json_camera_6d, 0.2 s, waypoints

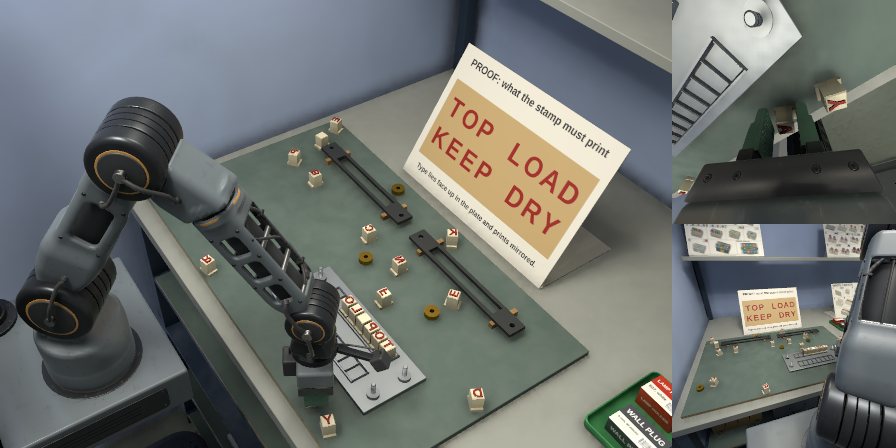R -32 260 1215, 1 72 69, 4 69 -72, 30. Base. Camera 1070, 0 -73 -69
{"arm": {"position": [-0.032, 0.260, 1.215], "rotation": [0.999, -0.033, 0.026, 0.041, 0.691, -0.721], "gripper": 0.030}, "base": [0.000, 0.000, 0.000]}

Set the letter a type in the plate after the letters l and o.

{"arm": {"position": [-0.032, 0.263, 1.218], "rotation": [0.999, -0.033, 0.025, 0.041, 0.691, -0.722], "gripper": 0.030}, "base": [0.000, 0.000, 0.000]}
